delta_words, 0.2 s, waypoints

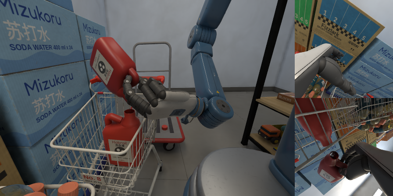R -47 99 419, -67 -57 48, -65 15 -74, 14, tips 21 50 176, 33 88 177, 8 83 177, -14 61 79, -31 60 72. L -167 -195 162, -36 44 82, 90 -5 43, 136, tips 21 15 175, 30 -148 177, 6 -149 178, -18 -150 173, -40 -147 146. Camera 810, -1 35 94, 100 3 0

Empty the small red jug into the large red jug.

R right 0 tipaway 0 close 14t502529489i498485494m499483491r499500500l501500500 L right 0 tipaway 0i500500500m500500500
